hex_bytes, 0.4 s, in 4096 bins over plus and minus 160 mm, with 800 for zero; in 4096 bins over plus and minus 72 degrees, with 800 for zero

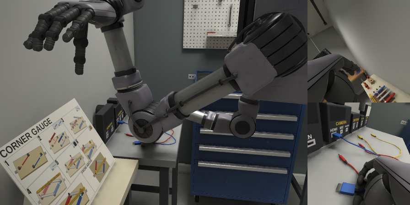R -55 573 1079, -38 93 0, 8 3 100, 13, tips 16 27 108, 23 67 110, 5 44 74, -11 40 66, -27 38 59. L -168 74 466, -28 85 -44, 34 52 78, 96, tips 15 12 123, 26 -105 124, 5 -106 125, -16 -106 122, -40 -102 103. Base. Camera 571, 0 32 95, 100 0 0

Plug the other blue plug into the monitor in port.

800800800800800800F5980182F7F97FF7A8801800800800800800800800800800800800800800800800000800800800800800800800800800800800800800800800800800800
